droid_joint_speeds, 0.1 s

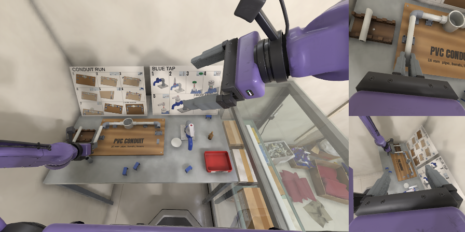R joints 143 61 83 128 111 59 -32, 371 -37 495, 37 73 -58, 91 -17 37, 94. L joints 149 54 -21 124 -15 27 126, 446 423 44, 61 2 -79, 3 -100 0, 14. Torso joints 828. Base. Camera 126 2 677, 64 2 -77, 2 -100 0

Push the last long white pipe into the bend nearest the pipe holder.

[0.00, 0.01, 0.00, 0.00, 0.00, 0.00, 0.00, 0.00, -0.18, 0.13, 0.10, -0.09, -0.07, 0.07, -0.06, 0.92, 0.000, 0.000, 0.000, 0.00]
